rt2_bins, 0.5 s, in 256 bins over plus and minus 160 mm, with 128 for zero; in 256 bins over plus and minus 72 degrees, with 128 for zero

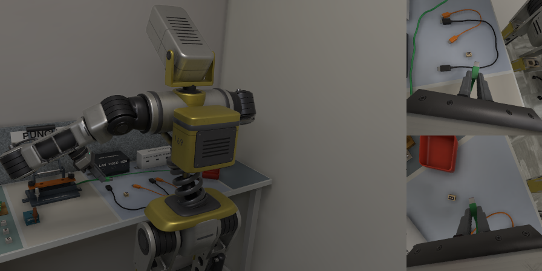R 346 -188 66, -5 -18 -98, -97 23 0, 13. L 347 176 99, -19 -58 -80, -95 31 0, 13. Base. Camera -860 549 707, 78 -54 -32, -54 -84 8

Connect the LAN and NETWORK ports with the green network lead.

0 164 105 145 127 127 205 254 161 112 126 128 128 205 254 128 128 128
